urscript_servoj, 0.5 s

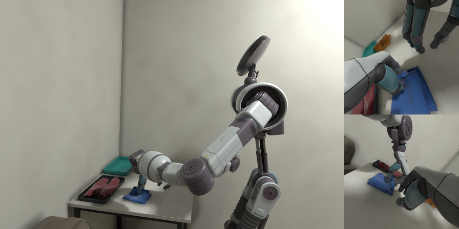R joints 17 13 -58 113 -48 -79 68, 509 77 73, 47 -7 -88, 87 -13 47, 20, tips 21 38 154, 30 78 155, 6 78 154. L joints 52 38 -61 90 73 -59 -52, 643 107 34, 11 10 -99, -6 99 10, 11, tips 21 -42 153, 30 -74 154, 6 -74 155. Torso joints 552. Base. Camera 266 1400 704, 16 -98 -14, -98 -17 6
servoj([0.2919, 0.2341, -1.0144, 1.9741, -0.8313, -1.3750, 1.1888]) # right
rq_move(212) # right
set_thumb([0.021, 0.038, 0.154]) # right
set_index([0.030, 0.078, 0.155]) # right
set_middle([0.006, 0.078, 0.154]) # right
servoj([0.9135, 0.6635, -1.0598, 1.5707, 1.2801, -1.0363, -0.9047]) # left
rq_move(232) # left
set_thumb([0.021, -0.042, 0.153]) # left
set_index([0.030, -0.074, 0.154]) # left
set_middle([0.006, -0.074, 0.155]) # left
set_torso([0.552])
set_base([0.000, 0.000, 0.0000])

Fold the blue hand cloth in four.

rq_move(213) # right
set_index([0.030, 0.078, 0.154]) # right
servoj([0.8889, 0.6551, -1.0146, 1.5193, 1.4205, -1.0239, -1.0145]) # left
rq_move(211) # left
set_thumb([0.021, -0.036, 0.153]) # left
set_index([0.030, -0.080, 0.154]) # left
set_middle([0.006, -0.080, 0.155]) # left
set_base([0.000, 0.000, 0.0001])
